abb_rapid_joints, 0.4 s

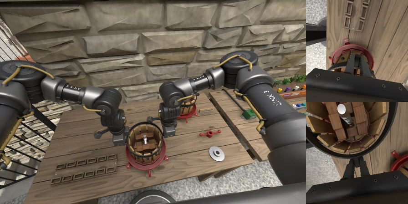R joints 92 15 -112 114 -69 -7 93, 428 -114 190, 0 0 -100, 100 7 0, 16. L joints 93 14 -114 117 -68 -8 104, 413 114 191, 0 0 -100, 100 6 0, 16. Torso joints 877. Base. Camera 130 -9 773, 68 -8 -73, -12 -99 0
T_ROB_R: MoveAbsJ [91.7,15.2,-112.2,113.5,-69.1,-6.8,92.8], vmax, fine, tool0;
T_ROB_R: g_MoveTo 15.7;
T_ROB_L: MoveAbsJ [92.7,14.5,-113.8,116.9,-68.0,-7.6,104.0], vmax, fine, tool0;
T_ROB_L: g_MoveTo 15.7;
Set_torso [876.7];
Set_base [0.0,0.0,0.0];

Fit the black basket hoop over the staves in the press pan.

T_ROB_R: MoveAbsJ [89.2,15.0,-113.2,111.7,-68.1,-9.0,91.0], vmax, fine, tool0;
T_ROB_R: g_MoveTo 0.0;
T_ROB_L: MoveAbsJ [90.1,14.1,-114.9,114.8,-67.2,-9.9,102.3], vmax, fine, tool0;
T_ROB_L: g_MoveTo 0.0;
Set_base [0.1,0.0,0.0];
